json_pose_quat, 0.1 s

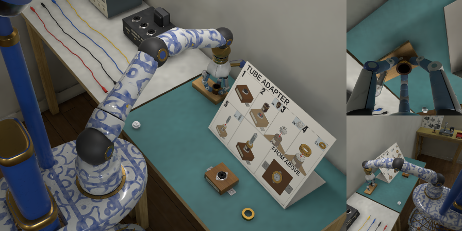R 649 163 48, -1 1 -100, -82 -57 0, 30, tips 0 -23 147, 19 11 147, -20 12 147. Base. Camera -247 -885 1423, 37 55 -75, 84 -55 0
{"arm": {"position": [0.649, 0.163, 0.048], "rotation": [0.003, -0.886, 0.464, 0.007], "gripper": 0.030, "thumb": [0.000, -0.023, 0.147], "index": [0.019, 0.011, 0.147], "middle": [-0.020, 0.012, 0.147]}, "base": [0.000, 0.000, 0.000]}

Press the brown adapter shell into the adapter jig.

{"arm": {"gripper": 0.013, "thumb": [0.000, -0.018, 0.145], "index": [0.012, 0.007, 0.144], "middle": [-0.014, 0.009, 0.144]}}
